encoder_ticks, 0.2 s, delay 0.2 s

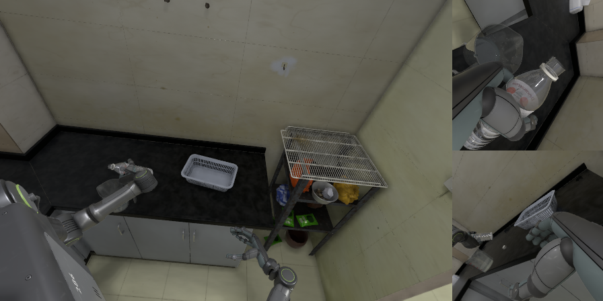R joints 25 -1 53 84 -78 -19, 560 36 143, -55 81 -21, 83 56 0, 94, tips 18 0 148, 25 112 149, 5 112 149, -15 113 145, -32 110 129. L joints -1 26 105 146 102 34, 437 659 220, 44 89 -7, 61 -24 76, 6, tips 15 -35 146, 25 -62 148, 5 -54 146, -14 -65 144, -33 -82 130. Torso joints 887. Camera 199 -145 1038, 58 45 -68, 68 -72 10
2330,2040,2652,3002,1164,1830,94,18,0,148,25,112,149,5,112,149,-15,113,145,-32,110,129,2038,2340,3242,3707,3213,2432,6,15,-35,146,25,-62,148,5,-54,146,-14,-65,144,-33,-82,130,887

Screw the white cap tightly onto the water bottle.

2330,2040,2652,3002,1164,1830,95,18,-1,148,25,113,150,5,112,149,-15,112,145,-33,114,127,2038,2342,3245,3712,3214,2433,0,19,-49,143,24,-53,145,5,-54,146,-14,-64,143,-33,-82,129,887
